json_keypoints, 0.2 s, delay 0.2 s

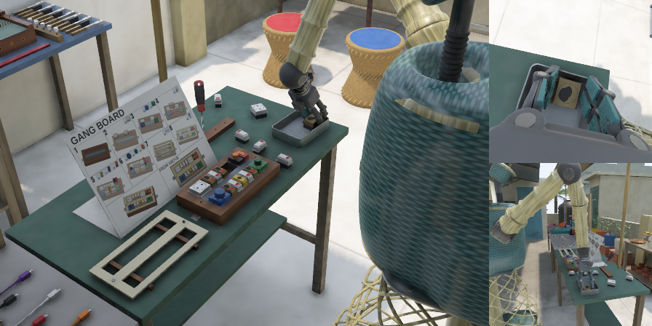R 519 -478 853, -12 -52 -85, -97 22 0, 51. Base. Camera -110 1146 1905, 39 -71 -59, -88 -47 -2
{"arm": {"points": [533.5, -415.9, 954.7, 553.5, -486.0, 853.0, 484.6, -470.2, 853.2]}, "base": [0.0, 0.0, 0.000]}

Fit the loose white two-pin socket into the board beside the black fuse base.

{"arm": {"points": [544.9, -416.1, 992.4, 574.2, -482.5, 889.2, 497.3, -471.9, 889.8]}}
